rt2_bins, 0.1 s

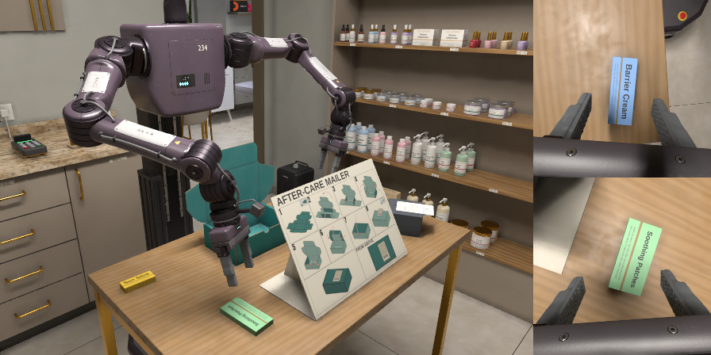R 602 -217 903, 30 4 -95, 44 -89 10, 85. L 287 493 901, -5 -28 -96, -98 18 0, 67. Base. Camera 1246 -743 1454, -68 64 -36, 69 73 0

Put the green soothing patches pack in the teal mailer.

0 135 125 127 134 130 105 50 128 128 128 128 128 128 100 128 128 128
